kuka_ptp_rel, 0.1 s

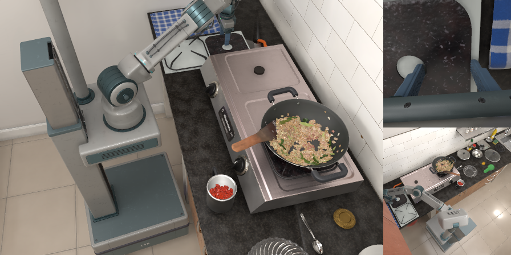R joints -16 66 39 58 -38 68 57, 623 367 17, -1 -1 -100, 10 99 -1, 73. Torso joints 488. Base. Camera 36 -909 1100, 19 58 -79, 95 -32 -1

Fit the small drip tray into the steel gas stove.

PTP_REL {A1 -0.15, A2 -0.53, A3 0.11, A4 -0.53, A5 0.36, A6 0.93, A7 -0.24}
GRIP(69.9)
